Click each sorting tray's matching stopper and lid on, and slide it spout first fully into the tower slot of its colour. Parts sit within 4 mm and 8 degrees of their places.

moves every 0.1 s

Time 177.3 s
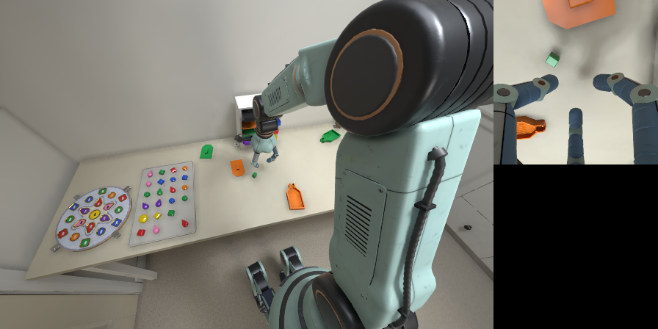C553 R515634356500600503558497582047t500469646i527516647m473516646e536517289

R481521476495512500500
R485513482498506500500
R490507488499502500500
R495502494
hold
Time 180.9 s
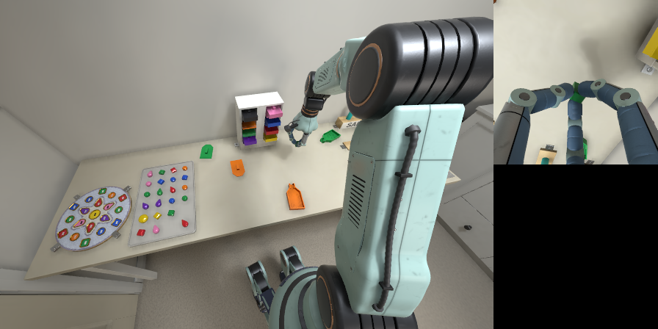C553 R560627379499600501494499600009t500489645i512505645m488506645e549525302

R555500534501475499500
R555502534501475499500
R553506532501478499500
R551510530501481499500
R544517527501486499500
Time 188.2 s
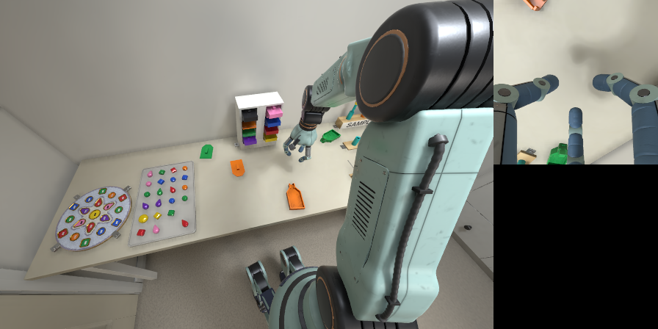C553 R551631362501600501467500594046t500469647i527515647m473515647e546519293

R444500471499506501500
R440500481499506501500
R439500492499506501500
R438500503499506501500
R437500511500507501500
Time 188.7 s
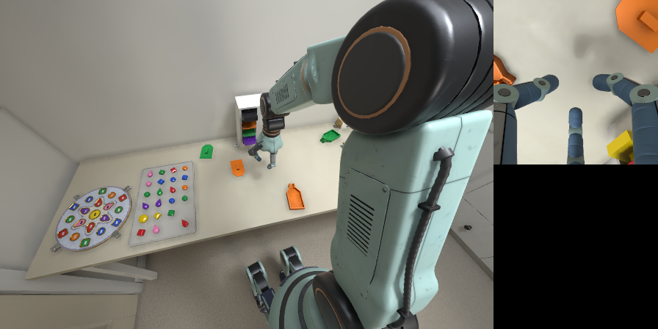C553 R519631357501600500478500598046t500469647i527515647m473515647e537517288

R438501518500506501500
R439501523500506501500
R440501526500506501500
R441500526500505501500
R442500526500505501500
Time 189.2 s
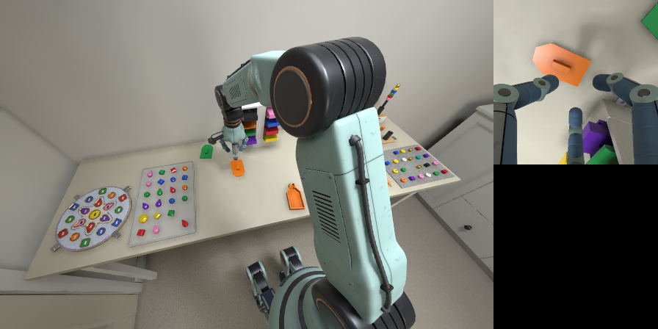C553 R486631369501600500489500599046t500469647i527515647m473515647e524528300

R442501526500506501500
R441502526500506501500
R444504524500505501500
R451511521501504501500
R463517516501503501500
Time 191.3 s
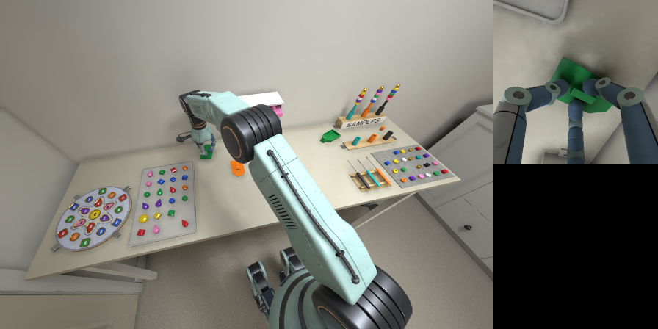C553 R454646384500600500501500600019t500482647i515509647m485509647e503560316

Rt500505500i495497500m505497500
R500501500t500505500i495497500m505497500
Rt500505500i499499499m501499499
R500501500t500501499i497499498m503499498
Rt500504498i492496496m508496496
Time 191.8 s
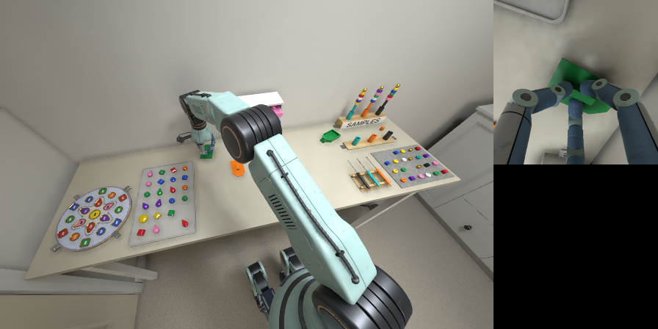C553 R454647384500600500500500600012t500487647i513507647m487507647e503560316

Rt500506496i488494494m512494494
Rt500507496i487493493m513493493
R500499500t500507496
R500494500i488495494
R500487500m512495494
R501475499500499500500
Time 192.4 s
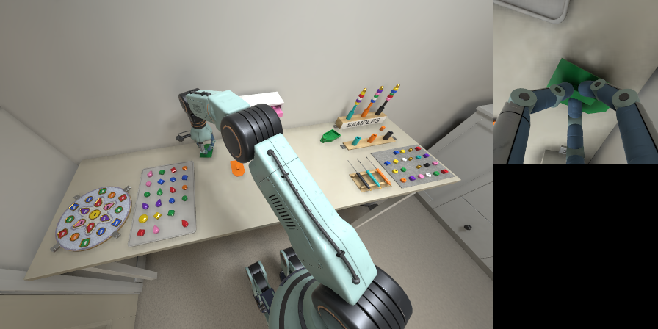C553 R454644384500600500501500600009t500488645i512506646m488506646e503559316

R504464497500497500500
R512463492500492500500
R522468486500487500500
R533479479500479500500
R542491474500473500500
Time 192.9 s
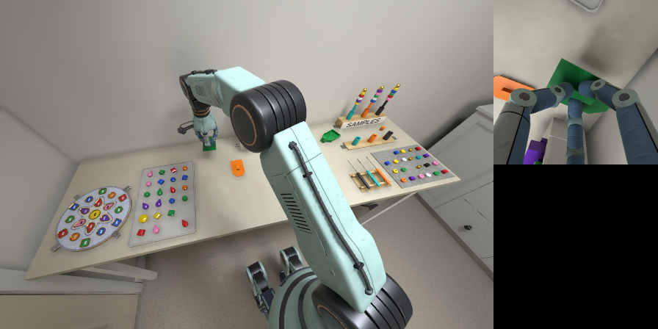C553 R463628378500600501480499598009t500488645i512506646m489506647e511542309

R549497472500470499500
R552499472499468499500
R555500476499466499500
R556500480500466499500
R556500485500467499500
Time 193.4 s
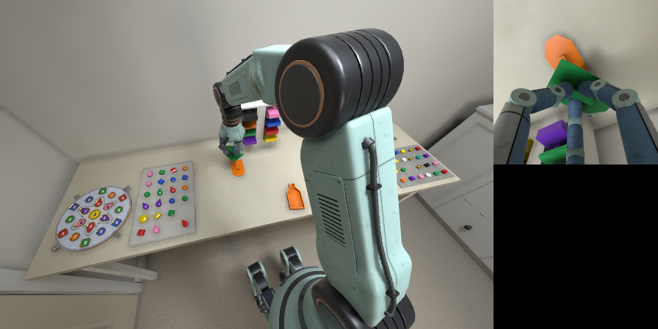C553 R491627364500600501427499569009t500488645i512506646m489506647e527524296

R554500490499470499500
R546500494499475499500
R536500497500480499500
R524500498500486499500t500506497i487495493m513496493
R514499499500491500500
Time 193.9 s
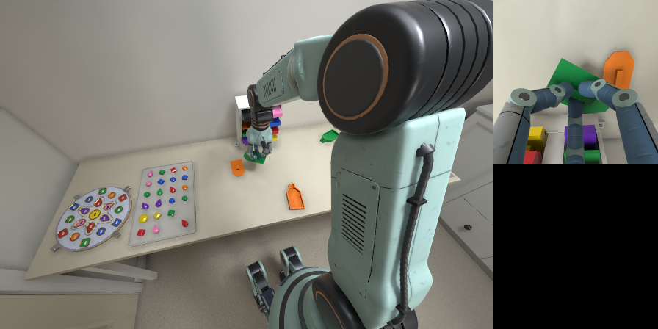C553 R513627360500600500405500532009t500488645i512506646m489506646e535518290

R506500500
R502500500500499499500
hold
hold
hold
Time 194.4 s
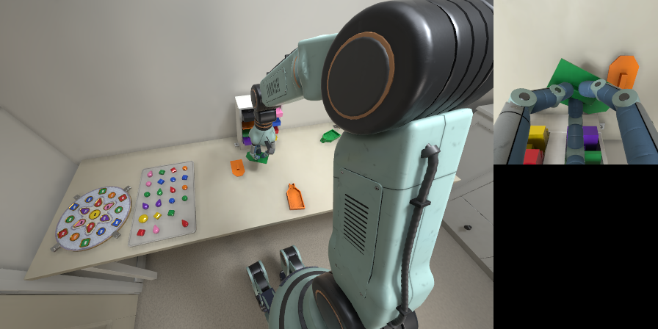C553 R515627360500600500404500529009t500488645i512506646m489506646e536518290

B500498500
B499494500
B498489500
Ri487496494 B498485500
B497481500
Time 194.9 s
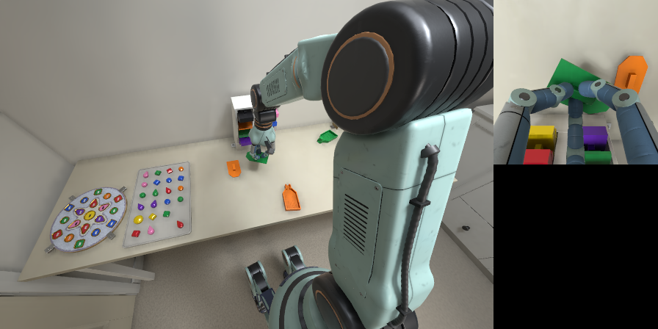C553 R515627360500600500404500529009t500488645i512506647m489506646e535518290

B496477500
B496474499
R501500500 B496471499
B495468500
B495466500
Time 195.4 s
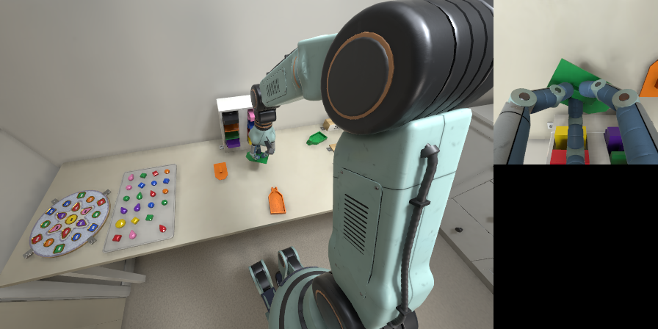C553 R515627360500600500404500529009t500488645i512506647m489506646e534518290

B495464499
Rt500505498i486496493 B494463499
B494462500
B494462500
B494463500
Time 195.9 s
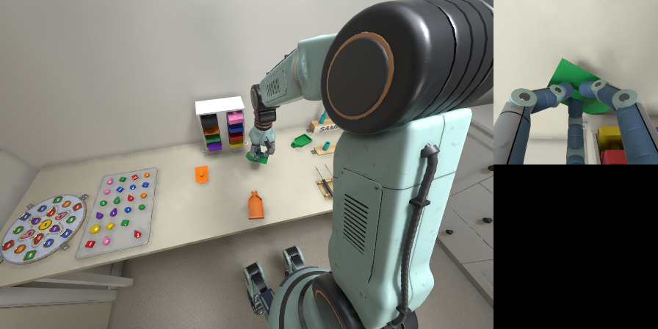C553 R515627360500600500404500529010t500488646i512506647m489506646e533518290

B495464499
B495465499
B495467500
B495470500
B496473500
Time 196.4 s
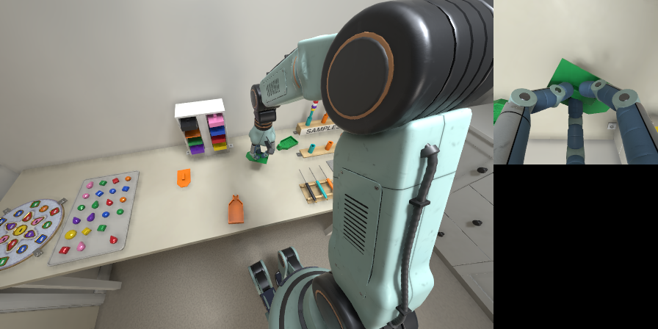C553 R515627360500600500404500529010t500488646i512506647m489506646e534518290

B496476500
B497479500
B497482499
B498487499
B499492500
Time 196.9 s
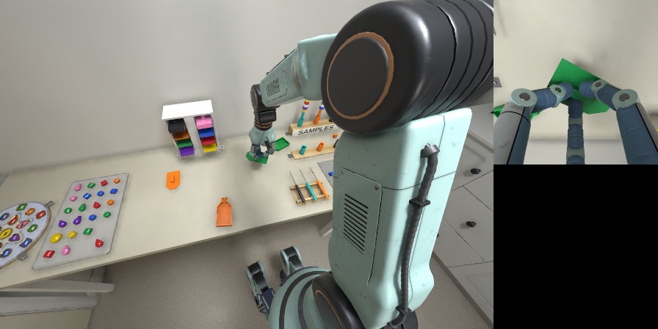C553 R515627360500600500404500529010t500488646i512506647m489506646e535518290

B500496500
hold
hold
hold
R503500503500498500500
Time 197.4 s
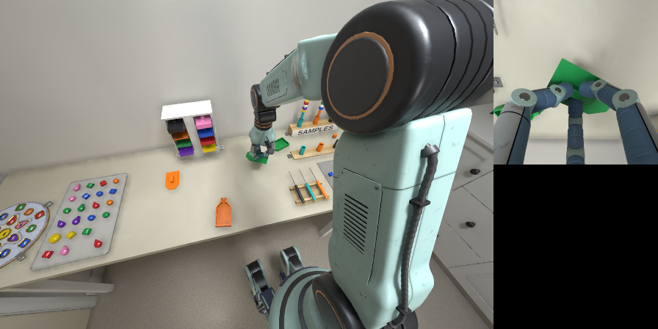C553 R515627360500600500404500528010t500488646i512506647m489506646e536518290

R506500508500495500500
R512500516500490500500
R517500523500485500500
R524500531500480500500
R529500537500476500500
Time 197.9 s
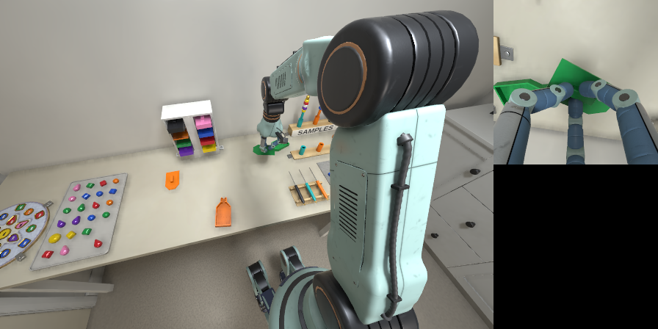C553 R525627372500600500400500502010t500488646i511506647m489506646e537522296

R532500542501472500500
R533501543501471500500
R533503542501472500500
R529506538501475499500m514497494
R522513529501481499500
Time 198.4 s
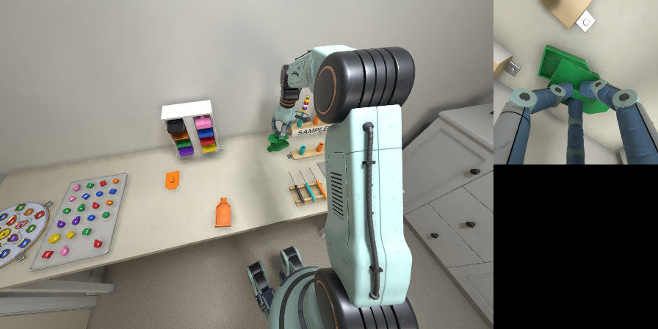C553 R541629394500600500411500454010t500488646i512507647m489507647e543533312

R515519519501487500500
R507518510501493500500
R503514504
R500508500
hold
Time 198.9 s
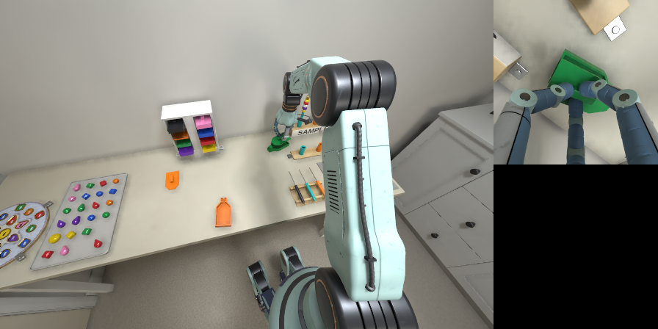C553 R544636397500600500416500446010t500488646i512507647m489507647e545540318

hold
hold
R500504501498500501500
R500509502497500502500
R500514502497500503500
R499514501
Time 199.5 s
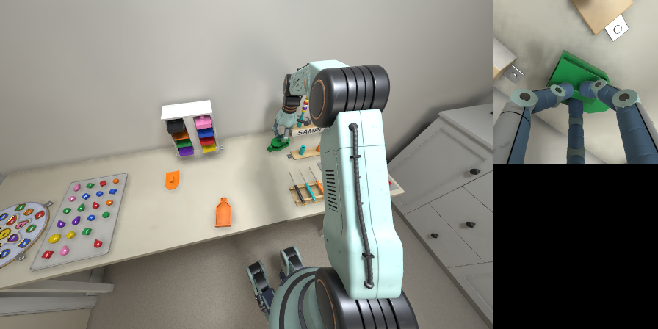C553 R544640398497600497416496446010t500488646i512507647m489507647e545543320

R500513500
R500512500
R500512500
R500512500t500504499m514495493
R500515500
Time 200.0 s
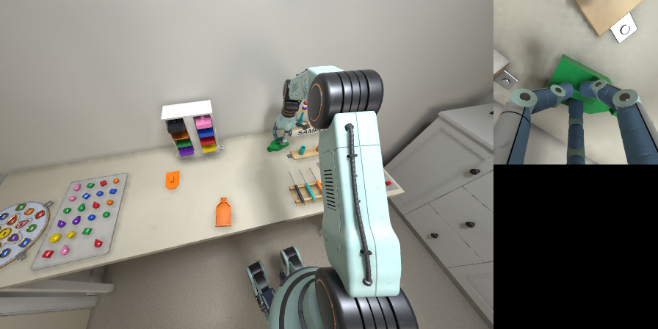C553 R544644399497600497416496446009t500489645i512506646m489507646e545545322

R500518499t500506497i488493494m511493494
R500519499
R500518499
R500513500
R500508500
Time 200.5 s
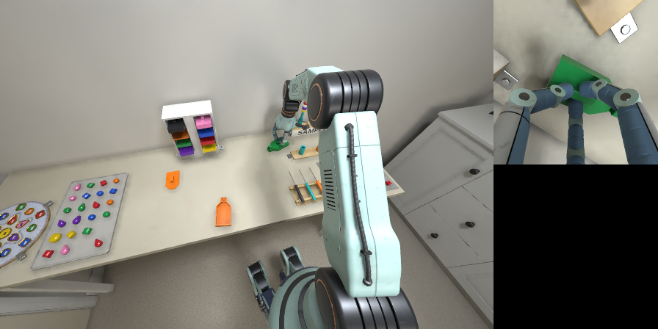C553 R544644399497600498416496446009t500489645i512506646m489506646e545545322

R500502500
R500498500
R501497500
hold
R500499500
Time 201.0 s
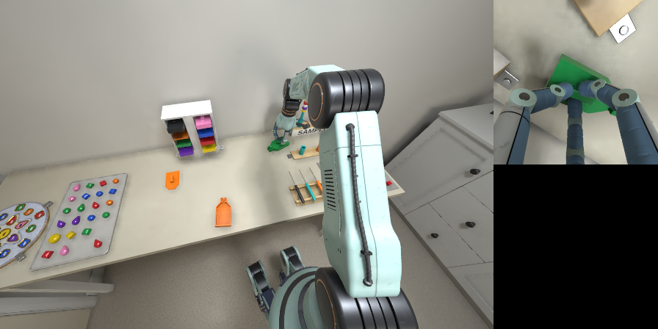C553 R544643398497600497416496446009t500488645i512505646m488505646e545545321

hold
R499499500
R498496499499501500500
R496493498499503500500
R489493494500508500500
R482495489500513500500
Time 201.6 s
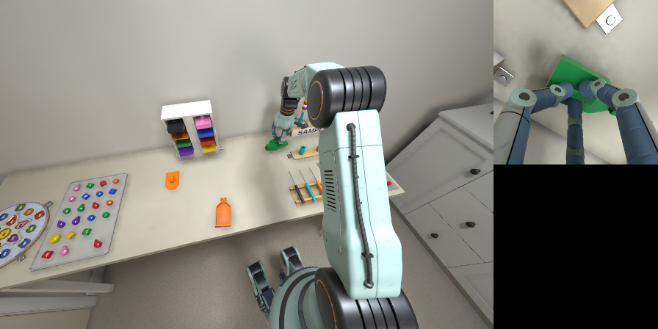C553 R541641396497600497411495454009t500488645i512505646m488505646e544543320

R479498488500515500500
R480502489500514500500
R486506492500509500500
R493508496500504501500i488495494m513495494
R497505499500502501500
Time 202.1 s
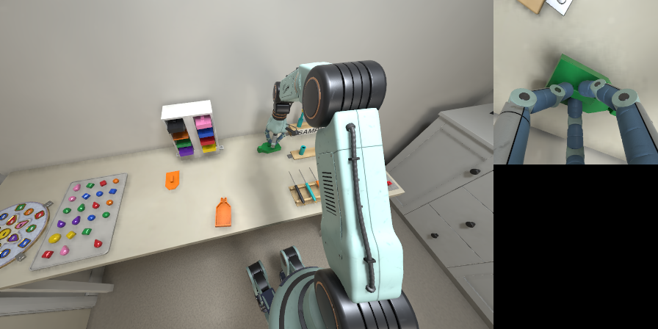C553 R533643392496600497405495470009t500488645i512506647m489506647e541540317

hold
R500500500
hold
Rt500505498i491496495m510496495
Rt500502499i497499498m503499498
Rt500499500i501501500m499501500
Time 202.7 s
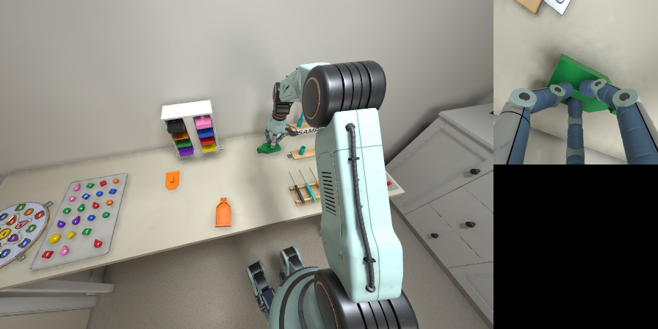C553 R533643392496600498405495470011t500488646i513506647m488506647e541540317

Rt500497500i503502500m497502500
Rt500495500i504502500m496502500
R501496500t500489500i509506499m490506499
R503493501499500501500t500491501i507505500m492505500
R508494503499499505500m495504500
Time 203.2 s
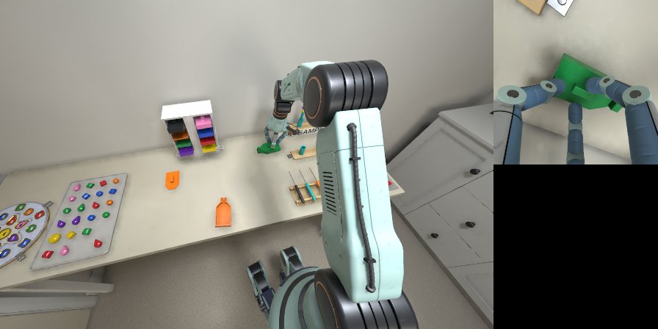C553 R534641392494600497405493470031t500477646i521511646m479511646e541540317

R512497504498499508500
R512499504498500508500t500499500
R508500503499500506500
R504500502
R501500500500500501500
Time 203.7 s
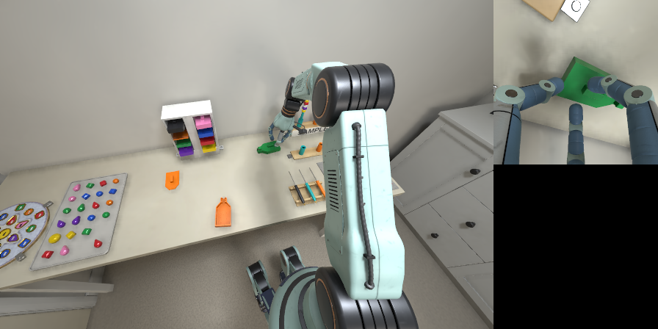C553 R538641394484599495406483470033t500476646i521512647m479512647e546541319

hold
hold
Ri505504500m494503500
Ri506504500m493504500
Ri507504500m493504500
Ri507504500m493504500
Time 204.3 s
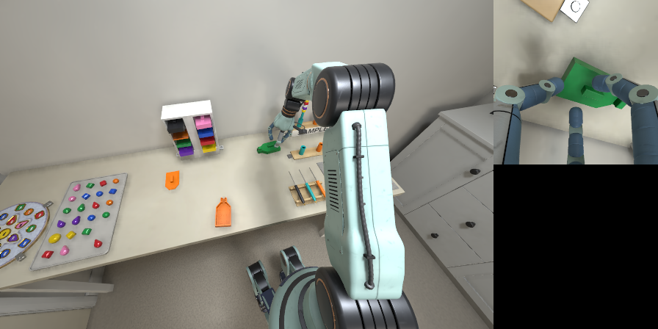C553 R538641394484599495406483470041t500476646i527515647m473516647e546541319

Ri508504500m492504500
Ri508505500m492504500
Ri508505500m492505500
Ri508505500m492505500
Ri507504500m493504500
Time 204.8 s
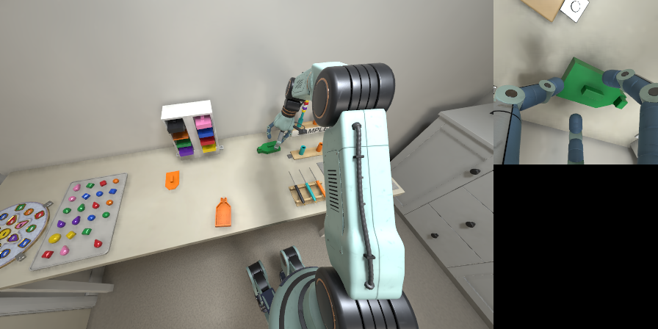C553 R538641394484599495406483470058t500476646i538522647m462522647e546541319

hold
hold
hold
R501506501
R501512501500499500500
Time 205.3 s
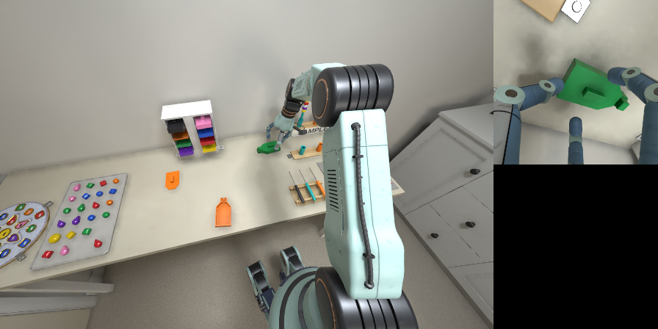C553 R538643394484599495406483470065t500476646i542524647m458524647e546542320

R500515500
R499513500
R500508500
hold
hold
hold
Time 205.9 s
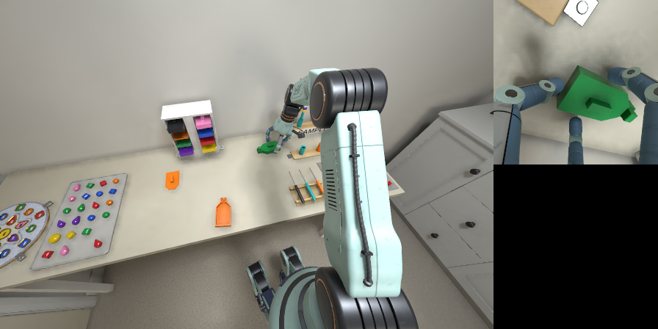C553 R538647394484599495407483469065t500476646i542524647m458524647e546544321

Rt500507500i493496500m507496500
Ri496498502m504498502
Ri496498502m504498502
Ri496497502m504498502
Ri496497502m504498502
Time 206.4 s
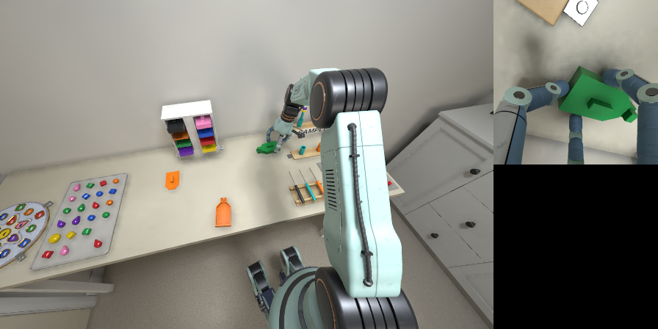C553 R538647394484599495407483469052t500482646i536521649m464521649e546544321

Ri496497502m504497502
Ri495497501m505497501
Ri494497500m507496500
Ri492497500m508496500
hold
Rt500501500
Rm507498499
R500500500t500502500
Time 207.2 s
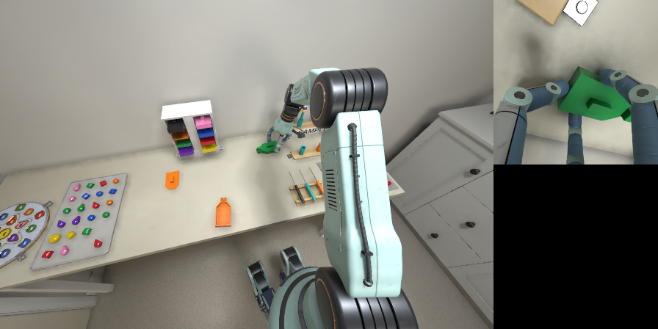C553 R538647394484598495407483469048t500482647i534519651m466518651e546544321

R500494500499500501500
R500487500499500503500t500503500
R501480500499500503500
R500476498499502502500
R492479490499506501500
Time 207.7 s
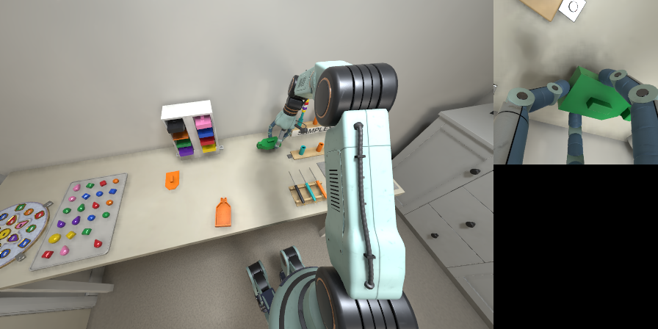C553 R538638393480598494406479472047t500483648i534519651m466519651e547541319

R483484480499511499500
R472488469499517497500
R464491460499522497500
R460492454500524498500
R459491453500525498500
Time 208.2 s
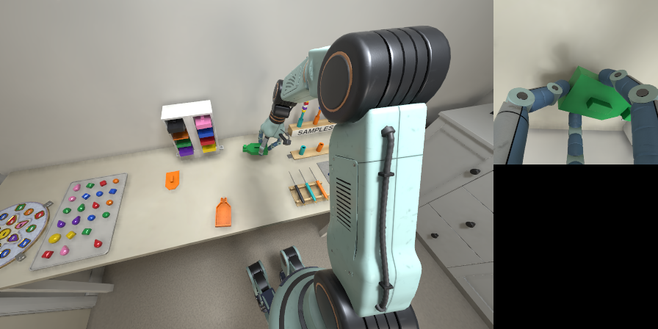C553 R520633374483599501402483507047t500483648i534519651m466519651e540526303

R458491453499526498500
R455492454499527498500
R452492457500527499500
R449491461500527500500
R447491467500527501500
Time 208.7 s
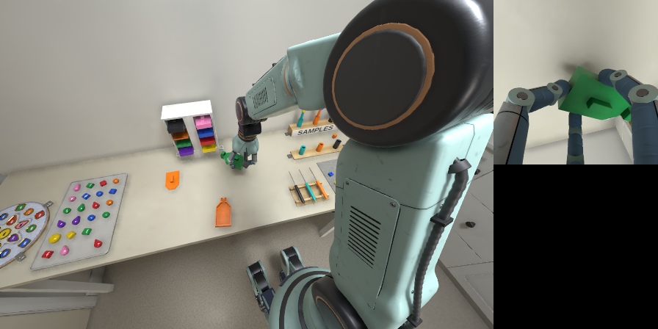C553 R494628351488599509417485554047t500483648i534519651m466519651e534515284

R444491473500527501500
R440491478500527501500
R439491482501527502500
R438491486502527502500
R440491488502526503500
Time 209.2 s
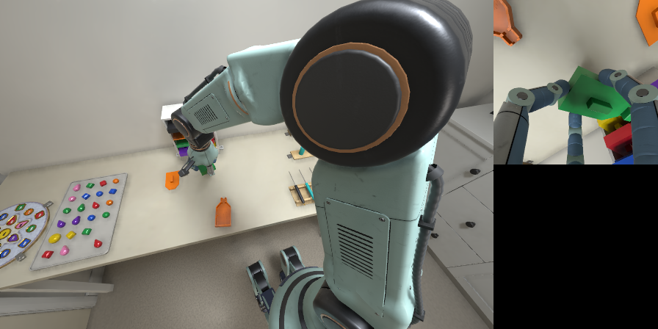C553 R462623341494598517453482586047t500483648i534519651m466519651e524517281

R448492490502522503500
R457493492501518503500
R471496495501513502500
R482498497501508501500
R491499499
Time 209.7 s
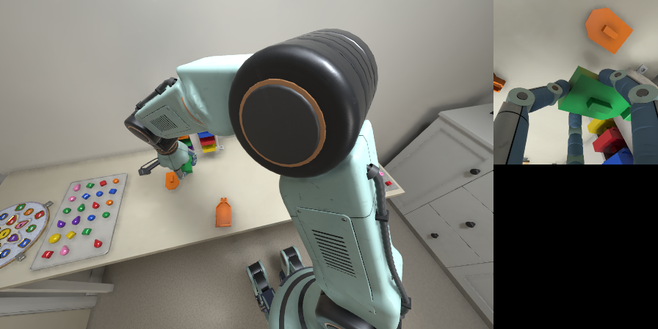C553 R444620338496598521477479595047t500483648i534519651m466519651e513522283

R498499500500501501500
hold
hold
R499500506
R497500513499500501500
